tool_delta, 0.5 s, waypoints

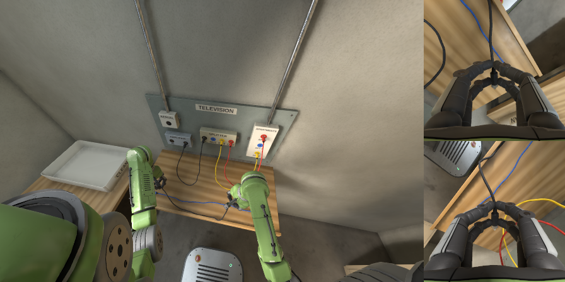R 110 672 236, -10 98 18, -56 -20 80, 0, tips 19 -6 147, 18 8 147, -18 12 146, -18 -11 145. L -285 718 331, 3 100 -1, -78 1 -63, 0, tips 18 4 147, 18 -10 148, -18 -11 146, -18 12 146. Base. Head 9 48. Camera 828, 0 74 67, 100 0 0

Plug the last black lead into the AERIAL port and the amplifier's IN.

R602660427461533452500t500536473i500451457m500452462r500545464 L478498476517512551500t500463472i500551456m500548462r500452463 B500500500 E501499
